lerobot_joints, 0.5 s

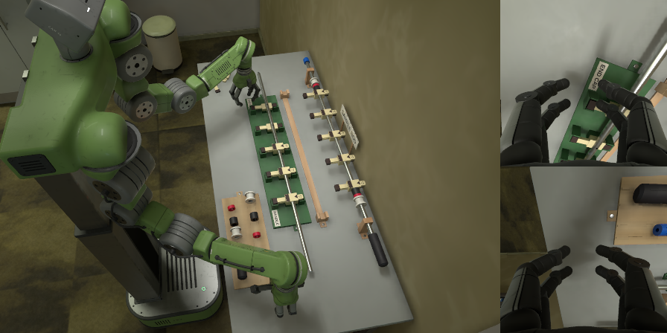R joints 32 -14 59 64 125 141 3, 425 -414 101, -1 -1 -100, 0 100 -1, 37, tips 19 -27 146, 18 26 146, -18 27 146, -18 -27 146. L joints 34 -6 57 52 134 129 -61, 447 438 70, 0 -1 -100, 95 33 -1, 42, tips 19 29 146, 18 -29 146, -18 -29 147, -18 29 146. Torso joints 804. Base. Camera 297 -705 1231, 8 56 -82, 99 -16 -1
{"right_j1.pos": 31.9, "right_j2.pos": -13.6, "right_j3.pos": 59.2, "right_j4.pos": 64.1, "right_j5.pos": 124.5, "right_j6.pos": 141.3, "right_j7.pos": 2.9, "right_grip.pos": 30, "right_thumb_x.pos": 18.6, "right_thumb_y.pos": -27.1, "right_thumb_z.pos": 146.5, "right_index_x.pos": 18.4, "right_index_y.pos": 26.3, "right_index_z.pos": 146.1, "right_middle_x.pos": -18.4, "right_middle_y.pos": 26.9, "right_middle_z.pos": 146.5, "right_ring_x.pos": -18.4, "right_ring_y.pos": -26.8, "right_ring_z.pos": 146.4, "left_j1.pos": 33.6, "left_j2.pos": -6.4, "left_j3.pos": 56.8, "left_j4.pos": 51.8, "left_j5.pos": 134.3, "left_j6.pos": 128.6, "left_j7.pos": -60.6, "left_grip.pos": 33, "left_thumb_x.pos": 18.6, "left_thumb_y.pos": 28.6, "left_thumb_z.pos": 146.2, "left_index_x.pos": 18.4, "left_index_y.pos": -29.1, "left_index_z.pos": 146.4, "left_middle_x.pos": -18.4, "left_middle_y.pos": -28.9, "left_middle_z.pos": 146.5, "left_ring_x.pos": -18.4, "left_ring_y.pos": 28.8, "left_ring_z.pos": 146.3, "t1.pos": 804.0, "forward.pos": 0.0, "left.pos": 0.0, "turn_left.pos": 0.0}

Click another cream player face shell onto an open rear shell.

{"right_j1.pos": 31.9, "right_j2.pos": -13.6, "right_j3.pos": 59.2, "right_j4.pos": 64.1, "right_j5.pos": 124.5, "right_j6.pos": 141.3, "right_j7.pos": 2.9, "right_grip.pos": 30, "right_thumb_x.pos": 18.6, "right_thumb_y.pos": -27.2, "right_thumb_z.pos": 146.5, "right_index_x.pos": 18.4, "right_index_y.pos": 26.7, "right_index_z.pos": 146.2, "right_middle_x.pos": -18.4, "right_middle_y.pos": 26.4, "right_middle_z.pos": 145.8, "right_ring_x.pos": -18.4, "right_ring_y.pos": -26.2, "right_ring_z.pos": 146.5, "left_j1.pos": 50.0, "left_j2.pos": 14.1, "left_j3.pos": 45.6, "left_j4.pos": 34.5, "left_j5.pos": 141.9, "left_j6.pos": 115.0, "left_j7.pos": -97.3, "left_grip.pos": 33, "left_thumb_x.pos": 18.6, "left_thumb_y.pos": 28.3, "left_thumb_z.pos": 146.3, "left_index_x.pos": 18.4, "left_index_y.pos": -29.2, "left_index_z.pos": 146.3, "left_middle_x.pos": -18.4, "left_middle_y.pos": -28.7, "left_middle_z.pos": 146.6, "left_ring_x.pos": -18.4, "left_ring_y.pos": 28.6, "left_ring_z.pos": 146.4, "t1.pos": 804.0, "forward.pos": 0.0, "left.pos": 0.0, "turn_left.pos": 0.0}
